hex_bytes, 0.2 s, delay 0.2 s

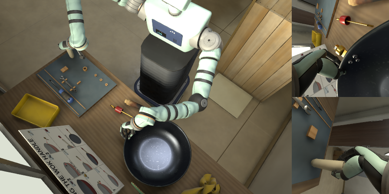R -382 959 768, -6 82 58, -99 0 -11, 24, tips 13 21 104, 18 58 105, 3 58 105. L -26 987 262, -2 84 -54, 86 -26 -44, 0, tips 13 -34 103, 18 -43 105, 3 -43 103. Base. Camera 1070, 6 90 44, 100 -6 0

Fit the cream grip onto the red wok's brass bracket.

78D7F875E800800800E20800800800800800800800800800800800800800800800FE9800800800800800800800800800800800800
